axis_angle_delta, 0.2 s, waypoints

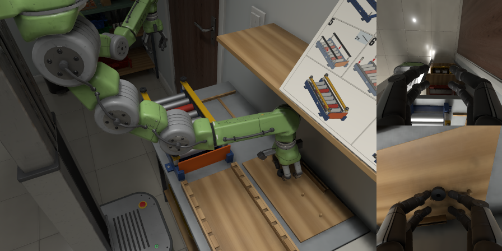R 623 -334 29, 22 -4 -98, 18 98 0, 33, tips 19 -24 147, 18 25 147, -18 25 146, -18 -25 147. L 433 492 151, 0 0 -100, 100 0 0, 39, tips 18 28 146, 18 -28 147, -18 -28 147, -18 27 147. Base. Camera 118 -758 799, 25 69 -68, 92 -39 -5

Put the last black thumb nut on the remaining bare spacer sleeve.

right position: 0.0 0.0 0.0; rotation: 0.03 -0.42 0.91 0.9; gripper: 1.1; thumb: 0.0 0.5 0.0; index: 0.0 -0.5 0.0; middle: 0.0 -0.6 0.0; ring: 0.0 0.5 0.0
left position: 0.0 0.0 -0.1; rotation: 0.94 0.34 -0.04 0.4; gripper: 4.0; thumb: 0.0 0.1 0.0; index: 0.0 0.0 0.0; middle: 0.0 0.0 0.0; ring: 0.0 0.0 0.0
base: 0.0 0.0 0.0
